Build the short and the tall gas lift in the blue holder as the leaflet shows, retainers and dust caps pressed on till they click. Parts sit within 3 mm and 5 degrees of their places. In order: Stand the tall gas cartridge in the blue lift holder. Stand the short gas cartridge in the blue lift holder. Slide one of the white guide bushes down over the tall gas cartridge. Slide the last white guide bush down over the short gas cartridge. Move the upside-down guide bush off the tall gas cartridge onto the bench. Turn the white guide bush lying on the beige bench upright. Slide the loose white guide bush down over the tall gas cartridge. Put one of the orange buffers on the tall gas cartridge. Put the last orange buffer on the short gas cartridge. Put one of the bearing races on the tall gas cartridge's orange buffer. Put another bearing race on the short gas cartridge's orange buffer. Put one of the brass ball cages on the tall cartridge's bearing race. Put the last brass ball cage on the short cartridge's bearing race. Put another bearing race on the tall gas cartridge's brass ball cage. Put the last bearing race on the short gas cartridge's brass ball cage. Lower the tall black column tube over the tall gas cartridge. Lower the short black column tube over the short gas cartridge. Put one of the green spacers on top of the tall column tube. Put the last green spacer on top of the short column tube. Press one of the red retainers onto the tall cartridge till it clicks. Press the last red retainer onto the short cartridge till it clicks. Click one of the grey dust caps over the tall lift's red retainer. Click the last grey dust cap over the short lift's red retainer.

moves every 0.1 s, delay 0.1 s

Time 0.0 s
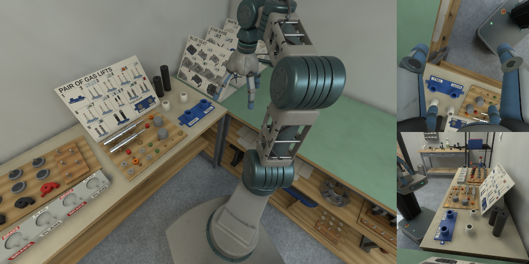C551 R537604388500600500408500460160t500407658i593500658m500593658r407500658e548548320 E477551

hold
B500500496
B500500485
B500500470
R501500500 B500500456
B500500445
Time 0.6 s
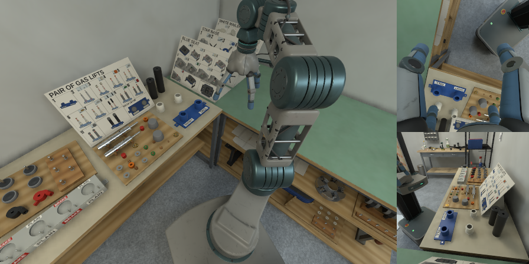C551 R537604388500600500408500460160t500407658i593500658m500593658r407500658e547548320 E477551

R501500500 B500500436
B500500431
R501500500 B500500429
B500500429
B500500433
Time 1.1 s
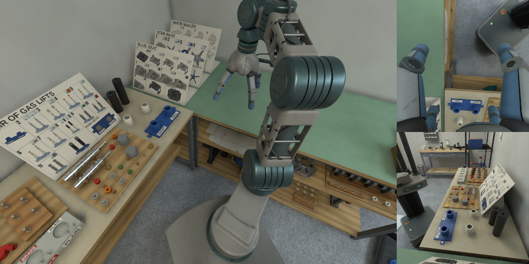C551 R537604388500600500408500460160t500407658i593500658m500593658r407500658e548548320 E477551

B500500440
B500500450
B500500461
R499500500 B500500475
hold
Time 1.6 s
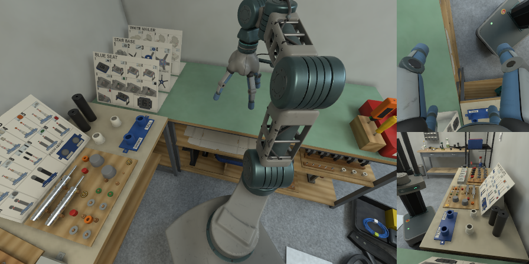C551 R537604388500600500408500460160t500407658i593500658m500593658r407500658e548548320 E477551

R498500500 B506500505
B517500518
B529501531
R498500502 B540502543
B550502551
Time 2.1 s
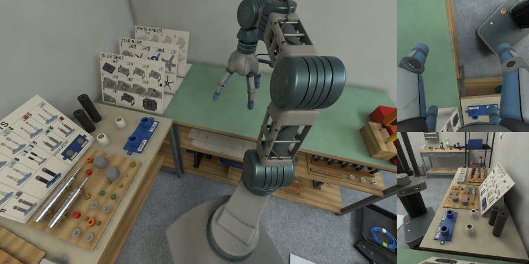C551 R536604388500600500408500460160t500407658i593500658m500593658r407500658e548548320 E477551

B556503556
B560503561
B562504562
R499500500 B560503560
B555503555
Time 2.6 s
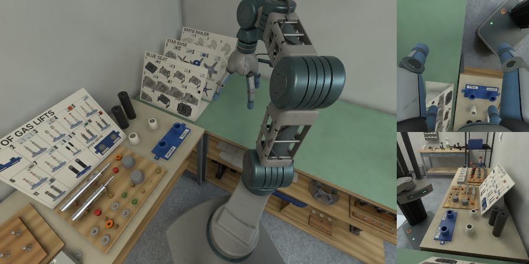C551 R536604388500600500408500460160t500407658i593500658m500593658r407500658e548548319 E477551

B549503548
B540502539
B528501526
R502499498 B515501514
R503499498
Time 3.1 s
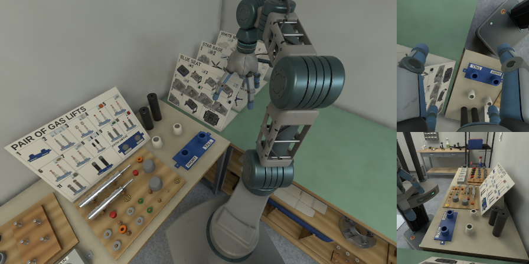C551 R537604388500600500408500460160t500407658i593500658m500593658r407500658e548548319 E477551

hold
hold
hold
B500500500 E501500
E516504
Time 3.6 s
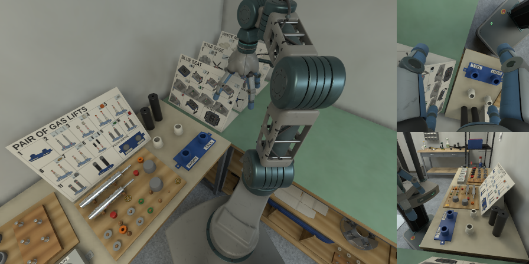C551 R537604388500600500408500460160t500407658i593500658m500593658r407500658e549548320 E477551

E544511
E571518
E584522
E575519
E548512
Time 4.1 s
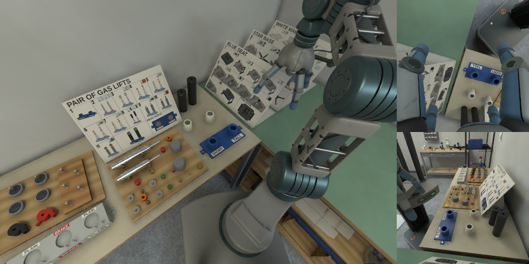C556 R587602369500600500400500493160t500407658i593500658m500593658r407500658e575546300 E496556

hold
hold
hold
hold
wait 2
R499512500500498502500t500507500i493500500m500493500r507500500
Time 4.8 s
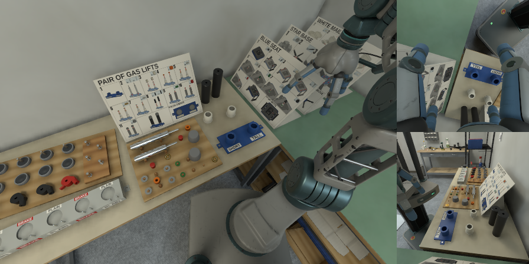C557 R597602361500600500400500501160t500407658i593500658m500593658r407500658e580546294 E501557

R497525500500497505500t500512500i488500500m500488500r512500500e503500498
R491537499500495507500t500511500i489500500m500489500r511500500
R482544499501493508500t500511499i489500499m500489499r511500499
R472543498501491506500t500511500i489500500m500489500r511500500
R464538498501491504500t500511500i489500500m500489500r511500500
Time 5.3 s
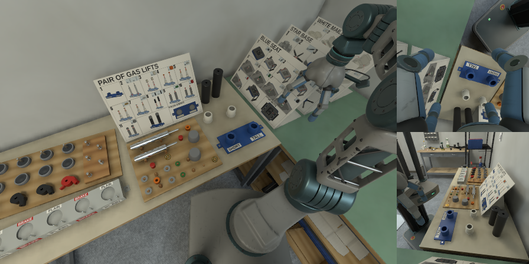C557 R593617361491600499401491494142t500420658i581500658m500581658r419500658e582546293 E501557

R456531498501490501500t500512500i488500500m500489500r512500500
R452525497501489499500t500512500i489500500m500489500r511500500
R449519497501488497500t500511500i489500500m500489500r511500500
R447515497501488496500t500512500i489500500m500489500r511500500
R446511497501487496500t500512500i489500500m500489500r511500500
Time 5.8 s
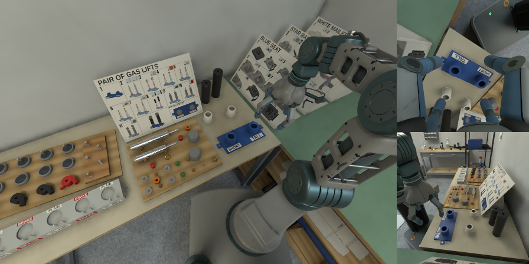C557 R570633360490599498404489474107t500439658i564500658m500564658r436500658e576546293 E501557

R445508497501487496500t500512500i489500500m500489500r511500500
R445506497501486496500t500512500i488500500m500488500r512500500
R445504497502486497500t500511500i488500500m500488500r512500500
R445502497502486498500t500505500i488500500m500488500r512500500
R445501497501487498500t500504500i494500500m500494500r506500500
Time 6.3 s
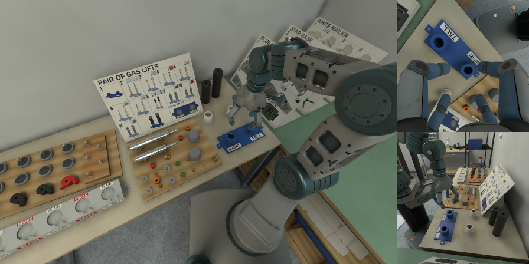C557 R541637358497600499413497451072t500457658i548500658m500548658r452500658e568545296 E501557

R445500497500487499500i498500499m500498499r502500499
R445499497500487500500t500505499i494500498m500494498r506500498
R446499497500487501500t500501500i498500500m500498500r502500500
R445499497500487501500t500499500
R445500497500487501500
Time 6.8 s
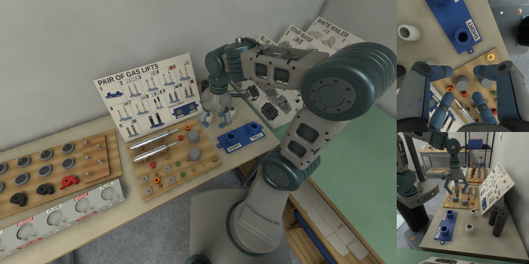C557 R512637356500600500427499432058t500462657i539500657m500539657r461500657e556546305 E501557

R445500497500488501500
R445501497500488501500
R446502497500488501500
R446504497500488501500
R446505497501489501500
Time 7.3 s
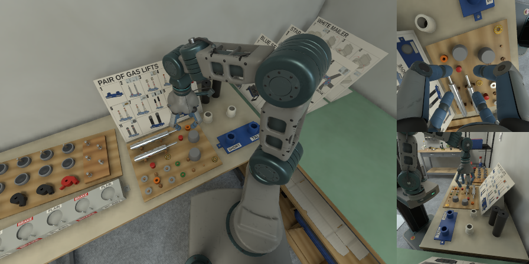C557 R480638354499600499446499416061t500460658i540500658m500540658r460500658e533549316 E501557

R445506497501489501500
R446509497500489501500
R449514497500490501500
R453519498501491500500
R466522498501493501500
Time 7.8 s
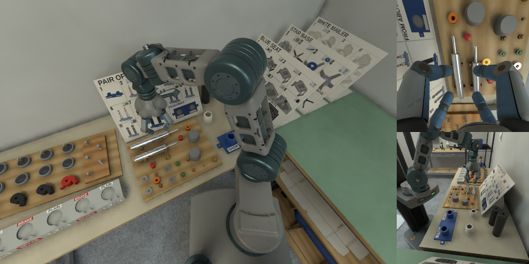C557 R452643352499600499464498407061t500460658i540500658m500540658r460500658e510556321 E501557

R481522499500495501500
R494513501
hold
hold
hold
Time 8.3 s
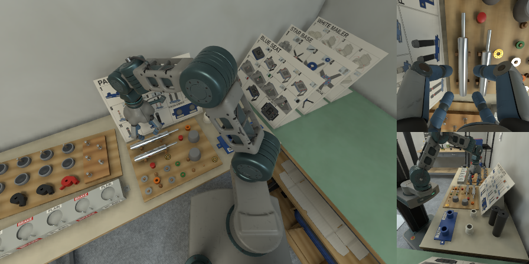C557 R444650352499600499470498405061t500460658i540500658m500540658r460500658e505559322 E501557

hold
R500515499501500500500
R500531499
R500539500
R501537500
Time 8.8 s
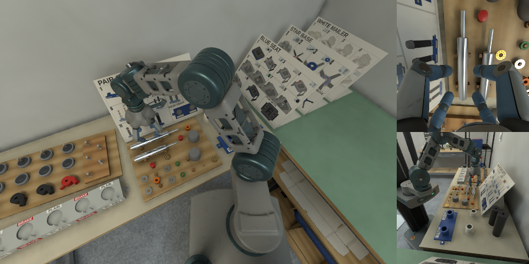C557 R444656352499600499470499405061t500460658i540500658m500540658r460500658e503560323 E501557

R501531499e493513505
R501523499
R500512500
R500504500
hold
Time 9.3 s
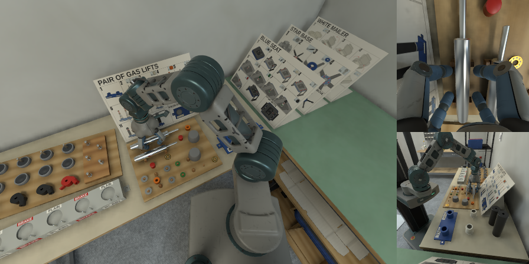C557 R444671352499600500470499405061t500460658i540500658m500540658r460500658e499566325 E501557

hold
hold
Rt500505500i494500500m500494500r506500500
hold
Rt500505500m500494500
Rt500505500i494500500m500494500r506500500
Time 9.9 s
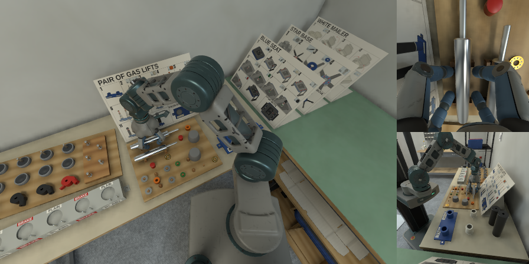C557 R444671352499600500470499405052t500465658i535500658m500535658r465500658e499566325 E501557

R500500500t500505500i494500500m500494500r506500500
Rt500505500i494500500m500494500r506500500
Rt500501499i498500499m500498499r502500499
Rt500509496i485500494m500485494r515500494
Rt500518492i472500486m500472486r528500486
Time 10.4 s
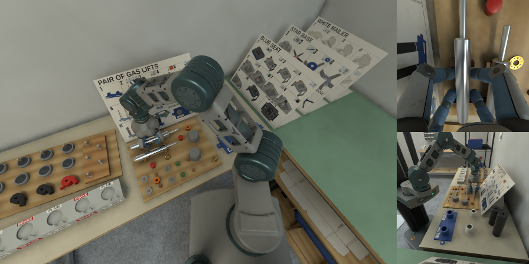C557 R444671352499600500470499405042t500469657i530500658m500530658r469500658e499566325 E501557

Rt500524488i463500479m500463479r537500479
Rm500465480
hold
Rt500521490
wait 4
R500498500
hold
hold
hold
R500496500
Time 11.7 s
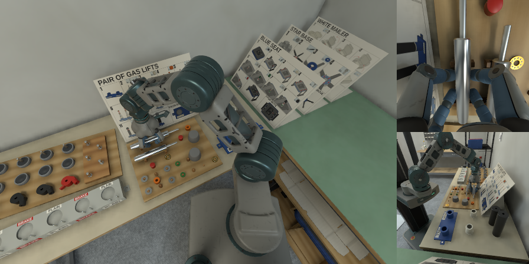C557 R444671352499600500470499405037t500472656i528500657m500528657r472500657e499566325 E501557

R500489500e501491500
R500481500e501482500
R500475500e501476500
R500471500e502474499
R500471500e502474499
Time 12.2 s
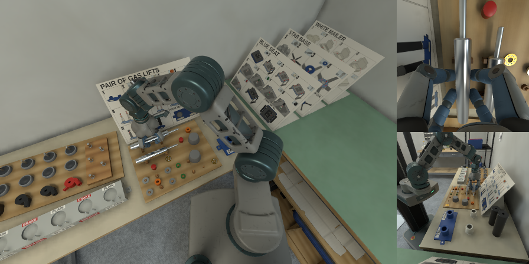C557 R444671352499600500470499405037t500472656i528500657m500528657r472500657e499566325 E501557

R501477499e500476500
R500485499e499482500
R500493500
hold
hold
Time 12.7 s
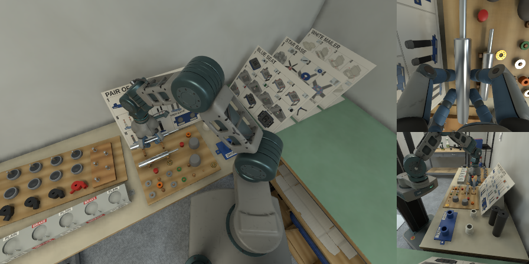C557 R444671351499600500470499405037t500472656i528500657m500528657r472500657e499566325 E501557

hold
hold
R512489501502500496500
R526480503504500491500
R540478504506500487500
